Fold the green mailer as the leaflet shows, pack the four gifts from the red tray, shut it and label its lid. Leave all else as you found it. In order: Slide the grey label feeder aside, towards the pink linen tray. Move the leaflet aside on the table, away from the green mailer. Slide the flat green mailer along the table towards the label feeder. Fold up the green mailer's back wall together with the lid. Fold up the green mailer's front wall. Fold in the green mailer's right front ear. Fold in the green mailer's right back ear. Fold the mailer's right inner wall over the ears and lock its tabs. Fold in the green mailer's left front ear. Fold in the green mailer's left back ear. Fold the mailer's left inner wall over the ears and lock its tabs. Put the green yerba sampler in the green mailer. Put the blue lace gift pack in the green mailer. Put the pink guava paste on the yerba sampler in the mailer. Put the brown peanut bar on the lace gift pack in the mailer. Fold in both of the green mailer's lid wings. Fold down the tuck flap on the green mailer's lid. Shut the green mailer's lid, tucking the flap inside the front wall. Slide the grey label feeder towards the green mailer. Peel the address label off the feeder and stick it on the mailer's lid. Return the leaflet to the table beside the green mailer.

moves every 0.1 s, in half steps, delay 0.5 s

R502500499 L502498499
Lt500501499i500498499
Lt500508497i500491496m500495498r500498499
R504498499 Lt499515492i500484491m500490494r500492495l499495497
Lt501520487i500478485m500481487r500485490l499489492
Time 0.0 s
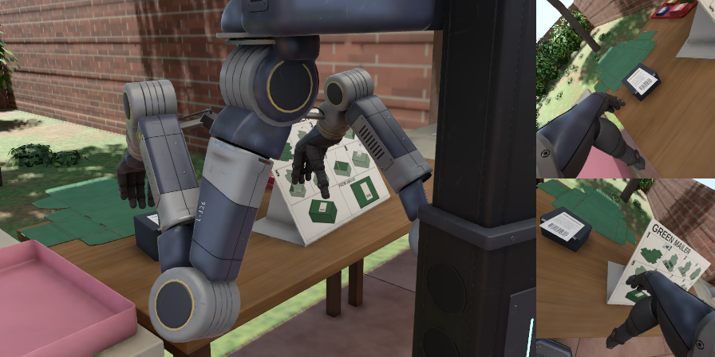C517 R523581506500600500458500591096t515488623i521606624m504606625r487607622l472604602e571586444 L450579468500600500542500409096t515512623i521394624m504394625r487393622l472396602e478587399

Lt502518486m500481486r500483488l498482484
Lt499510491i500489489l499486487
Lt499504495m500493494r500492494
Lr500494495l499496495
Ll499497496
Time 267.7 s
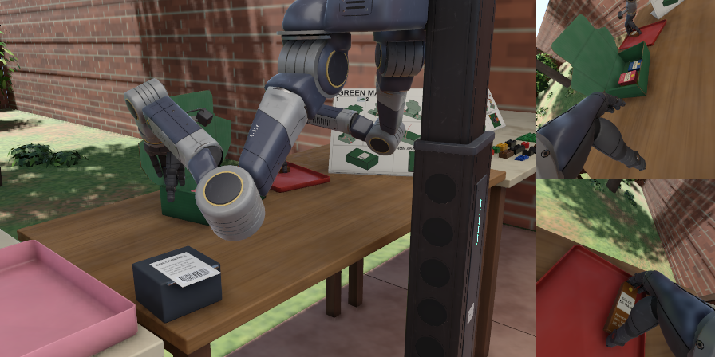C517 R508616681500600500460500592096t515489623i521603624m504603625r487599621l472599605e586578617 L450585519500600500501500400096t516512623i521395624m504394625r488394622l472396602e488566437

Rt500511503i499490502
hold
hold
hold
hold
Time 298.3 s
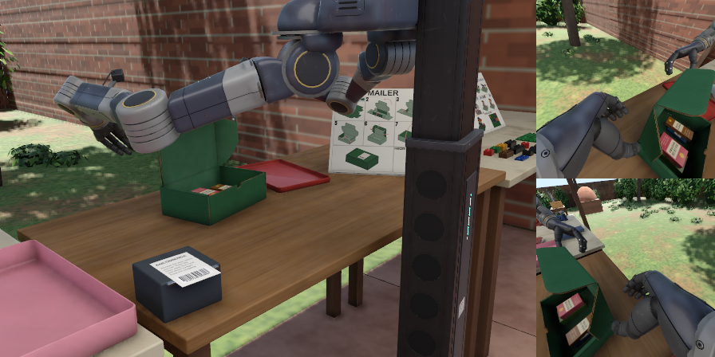C517 R463572635499575434400504506058t515510624i521583625m504583626r488584622l473586609e561554641 L422572573561575526544496410058t515490625i521417626m504417625r487416622l473414609e450540474

R496500485 L511500509t502497499
Rt503503500
Lt502495500
hold
Rt504503500 Lt503494501
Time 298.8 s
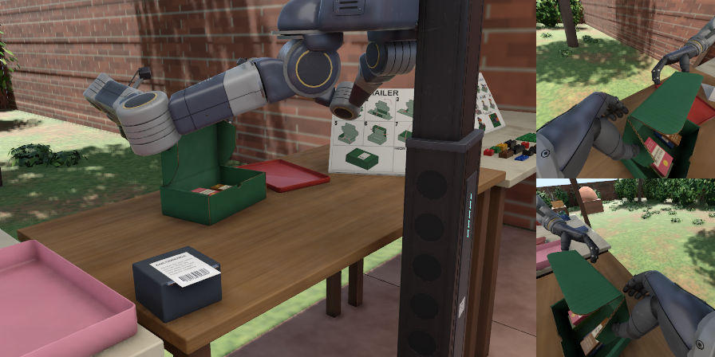C517 R461572622497576435400502506060t513508624i521583625m504583626r488584622l473586609e561557639 L433571580559576527544498410061t514492625i521417626m504417625r487416622l473414609e450540474

hold
hold
Lt503495500
hold
R502498499501500502500i500497501m500497500r500498500l500498500 Lt502497500i500501500m500503500r500503500l500504500
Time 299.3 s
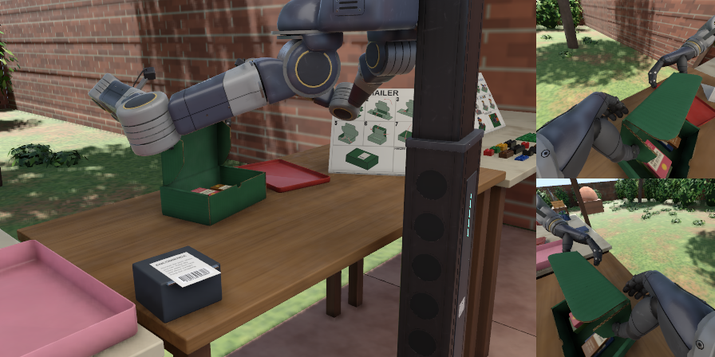C517 R460572621497576435400502507059t514509624i521583625m504583626r488584622l473586609e561557639 L434572581559576527544499410060t514492624i521417626m504417625r487416622l473414609e451540474

R510500494504500507500t501501501i500495501m500495500r500495500l500496500 L510500494504498505500t501500500i500504500m500505500r500505500l500506500
R522500489507500515500i500495500m500495500l500496500 L520500486509498514500t500501500m500505500r500505500l500506500
R528502484511500519500i500495500m500495500r500495500l500496500 L526502478513500518500i500504500m500505500r500505500l500504500
R530502483514500520500t501508499i500498499m500499499r500495500l500495500 L529502478514500520500t500499500i500501500m499500500r500504500l500503500
R536508477517500523500t501514498i500496499m500498499 L535510476516500526500t501491500i500503500m500501500r500504500l500503500
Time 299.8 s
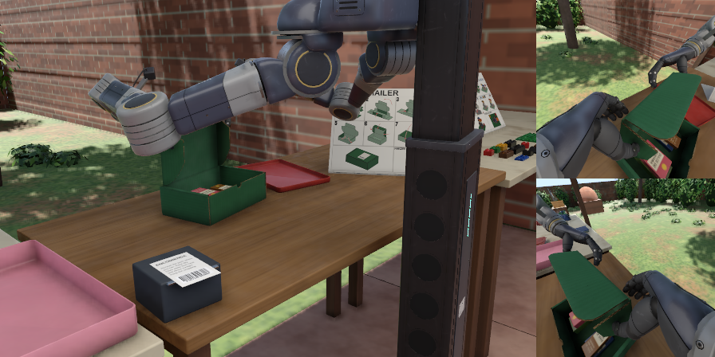C517 R460572621497576435400502506058t514510624i521583625m504583626r488584622l473586609e561557639 L434572581559576527544499410058t515489624i521417626m504417625r487416622l473414609e451540474

R543516474520500530500t501508499i500500499m500501499l500497500 L541518471520500530500e543540440
R548526470523500536500t501506500i500495500m500498500r500496500l500496500e573570438 L545526467524500535500t501491499i500504499m500502499r500503500l500503500
R548532470524500537500i500493500m500497500r500496500l500496500e571574417 L547532468524500537500i500506499m500503499r500504500l500503500
R544538471524500537500e561574396 L544538471524500537500t501495500i500507499m500503500l500503500
R539544475524500537500t501505500i500492499m500497500r500497500l500497500e549568378 L538542473525500536500m500503500r500503500l500503500
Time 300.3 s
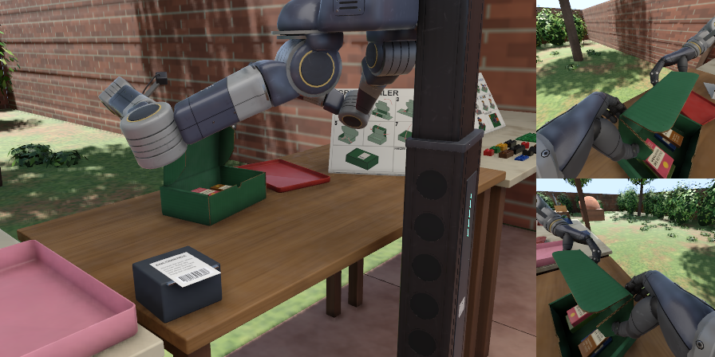C517 R466572618486581443401486505049t514513624i521577625m504577625r488577622l473579609e572566635 L439572577547581536543514411054t514490624i521421626m504422625r487423622l473422609e457547462

R534546482523500533500t501506499i500494499 L530544477521500532500t501495500i500506499
R525544487519500526500m500498500r500498500l500498500 L521542482518500527500t501494500i500506500m500502500r500502500l500503500
R514530491511498517500t501506499m500498500r500498500l500498500 L514530488511502519500m500502500r500502500
R506514498506498508500t501504500i500495500 Lt502494499m500502500r500502500
R503506500t501503500i500496500 L503506500500500503500i500506499m500503500r500502500l500502500
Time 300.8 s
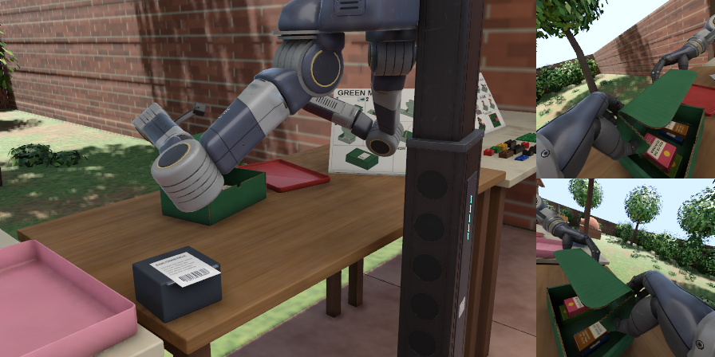C517 R477581612457582461412453499043t514517624i521576625m504574625r488572622l473574609e590586609 L449581569519582554533547418045t514484624i521423625m504425625r487428622l473426609e478565448

Rt501502500i500497500 Lr500502500l500502500
Rt501501500m500501500 Lt501497500
Rt501500500i500498500 Lt501498500i500503500
Ri500499500 Lm500499500
Lt501499500i500502500
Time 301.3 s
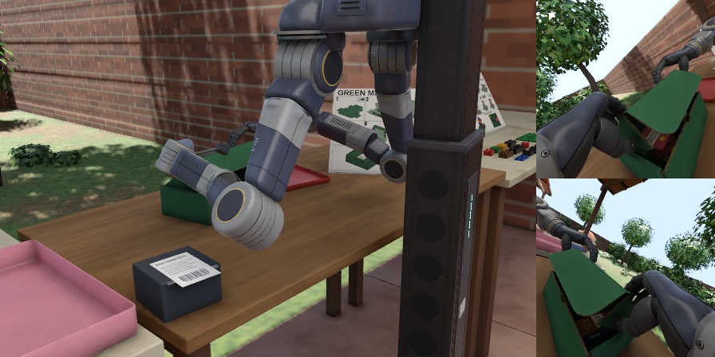C517 R481588610442577471422438492038t514519624i521574625m504571625r488569622l472571609e591592590 L452588566505577564523561425039t514481624i521425626m504428625r487431622l473429609e493576448

Rt501501500
R505496509499500498500 L500500497t501499500i500501500
R515486537494500492500t500501500i500499500 L496500493501500502500t500499500m500501500
R525472552490502482500t500499500i500501500m500501500r500501500l500501500 L494500490t500501500i500499500m500499500r500499500l500499500
R531454521489512468500t500496500i500505500m500505500r500507500l500507500 L496500493501500502500t500503500i500498500m500498500r500497500l500497500
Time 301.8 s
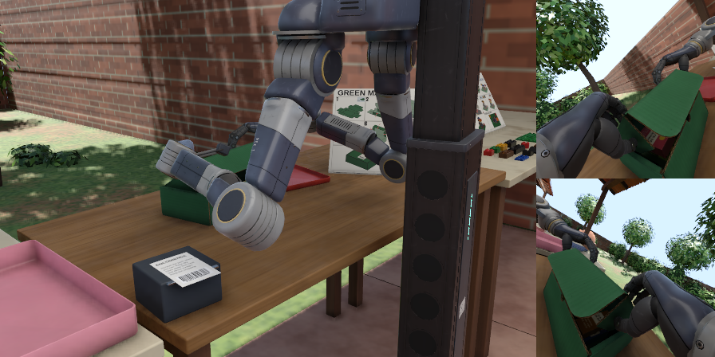C517 R481588610443577471421439492040t514518624i521574625m504572625r488569622l472570609e591592590 L452588566504577564523561425039t514481624i521426625m504429625r487433622l473431609e493576448

R534444479488524458500t500491500i500510500m500511500r500512500l500516500 Lt500504500i500497500m500496500r500496500l500496500
R541446455490532454500t501493500r500512500 Lr500496500l500496500
R539454446494536458500r500510500 Li500499500
R519468439499538467500 L502500499
R497482432508538478500e449476554
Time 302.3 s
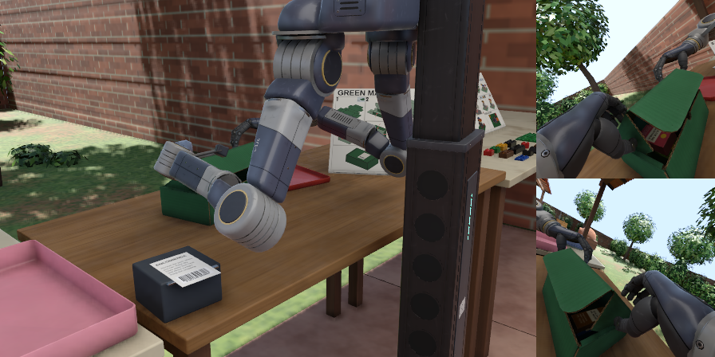C517 R485584617451581468415447497041t514517624i521574625m504573625r488569622l472571609e594587604 L451588565504576564523562425041t514482624i521424626m504429625r487432622l473430609e495576448

R474492425520530493500e428476551
R461498423531522503500e402484533
R454504421535518504500e380486513
R451510421536516506500e370484495
R456520438529512504500e396488483 Li500501499
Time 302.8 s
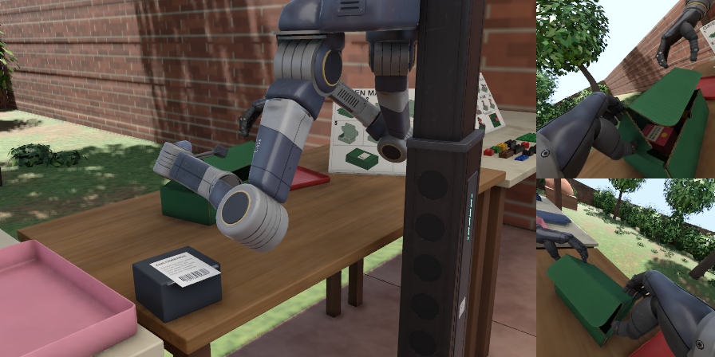C517 R493573604473593476406480528058t515510624i521583625m504583625r488584622l472586610e589581618 L451588564504576565523562425048t514485624i521421626m504425625r487428622l473426609e495576448

R468532475514506498500e456496488
R481532503500500494500
R492518509
R498506504499500498500 Li500502500
hold
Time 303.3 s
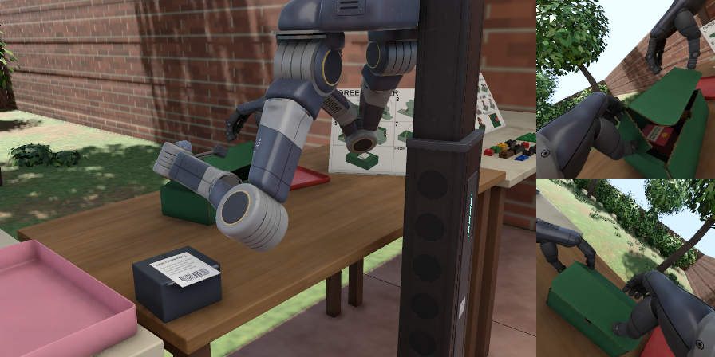C517 R482574586471595506412470538058t515510624i521583625m504583625r488584622l472586609e564578622 L451588564504576565523562425048t514486624i521420626m504425625r487428622l473426609e495576448

hold
Li500502501
hold
Rt499501500 L492492494495500494500t501494500i500500501m500505500r500505500l499505500
L467476483485502482500
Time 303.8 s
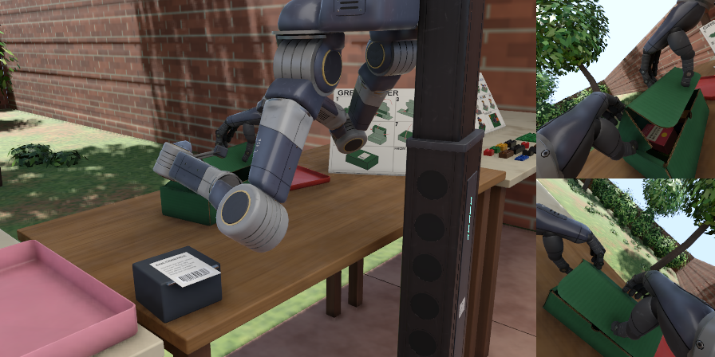C517 R477580584473596512412471539059t516510624i521583625m504583625r488584622l472586609e559577620 L451588564504576565523562425048t514486624i521421625m504425625r487428622l473426609e495576448

L450472487472506476500t501494500i500499499r500505500l500505500e390418491
Rm500501501 L447484511459510482500t501495500i500499499m500505500r500505500l500505500e361394518
Rt500500501 L446494532452514493500t500496500r500505500l500505500e361388552
L447498540449518501500t500496500m500504500r500505500l500505500e378390579
L445498544450518506500t500496500m500505500r500505500l500505500e399400601
